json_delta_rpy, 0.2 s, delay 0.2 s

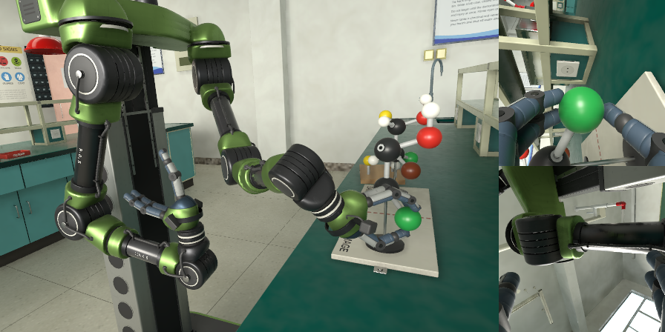R 155 -219 1023, -68 -4 73, -73 -3 -68, 126, tips 0 -75 146, 12 74 147, -12 74 147. L 679 -124 942, 84 51 -19, -16 -10 -98, 37, tips 0 28 145, 12 -26 146, -12 -26 146. Base. Camera 660 -742 1197, -42 88 -23, 91 42 -7

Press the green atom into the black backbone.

{"left": {"position": {"x": -1.7, "y": 3.3, "z": 1.0}, "grip": 0.18}}
